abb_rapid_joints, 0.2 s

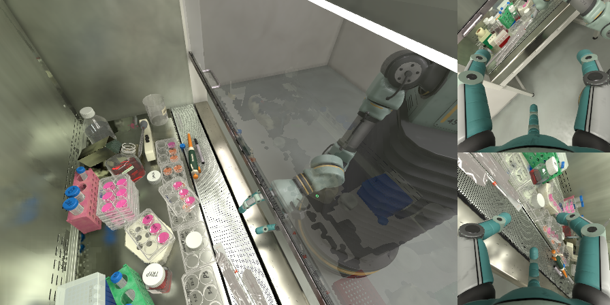R joints 17 8 16 120 127 97 -128, 520 -483 103, 61 -64 -46, -46 -77 44, 84, tips 0 -50 147, 43 25 147, -43 25 147. L joints 59 46 -55 142 -136 68 -83, 403 19 229, 34 -79 -50, -91 -41 2, 142, tips 0 82 147, 71 -41 147, -71 -41 147. Torso joints 341. Camera 792 -430 677, -60 -27 -76, -42 91 1
T_ROB_R: MoveAbsJ [16.5,8.5,16.0,119.8,127.1,96.8,-128.2], vmax, fine, tool0;
T_ROB_R: g_MoveTo 83.9;
T_ROB_R: Set_thumb [0.0,-50.0,146.7];
T_ROB_R: Set_index [42.9,24.9,146.7];
T_ROB_R: Set_middle [-43.5,25.4,147.0];
T_ROB_L: MoveAbsJ [59.1,45.7,-54.9,142.1,-135.9,68.0,-83.1], vmax, fine, tool0;
T_ROB_L: g_MoveTo 142.1;
T_ROB_L: Set_thumb [0.0,82.0,146.6];
T_ROB_L: Set_index [71.1,-41.0,146.5];
T_ROB_L: Set_middle [-71.1,-41.1,146.5];
Set_torso [341.3];

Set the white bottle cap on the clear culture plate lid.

T_ROB_R: MoveAbsJ [16.6,8.5,16.0,120.3,126.6,98.2,-129.2], vmax, fine, tool0;
T_ROB_R: Set_thumb [0.0,-50.2,146.7];
T_ROB_R: Set_index [42.7,24.7,147.3];
T_ROB_R: Set_middle [-43.8,25.5,147.0];
